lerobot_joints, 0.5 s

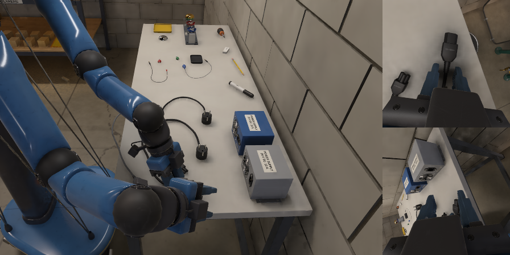R joints 45 33 87 53 -105 5, 584 -471 125, 59 51 -63, -20 -66 -72, 42. L joints -54 51 45 -6 -73 23, 523 -345 18, 32 -26 -91, -53 -85 5, 28. Torso joints 578. Camera 504 -843 646, 8 77 -64, 100 -6 4
{"right_j1.pos": 44.6, "right_j2.pos": 33.4, "right_j3.pos": 86.5, "right_j4.pos": 53.3, "right_j5.pos": -105.0, "right_j6.pos": 4.6, "right_grip.pos": 45, "left_j1.pos": -53.6, "left_j2.pos": 51.2, "left_j3.pos": 45.0, "left_j4.pos": -6.4, "left_j5.pos": -72.7, "left_j6.pos": 22.7, "left_grip.pos": 30, "t1.pos": 577.9}

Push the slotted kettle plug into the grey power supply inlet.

{"right_j1.pos": 44.7, "right_j2.pos": 33.4, "right_j3.pos": 86.5, "right_j4.pos": 53.3, "right_j5.pos": -105.0, "right_j6.pos": 4.6, "right_grip.pos": 45, "left_j1.pos": -53.5, "left_j2.pos": 51.2, "left_j3.pos": 44.8, "left_j4.pos": -6.1, "left_j5.pos": -72.4, "left_j6.pos": 22.1, "left_grip.pos": 0, "t1.pos": 577.8}
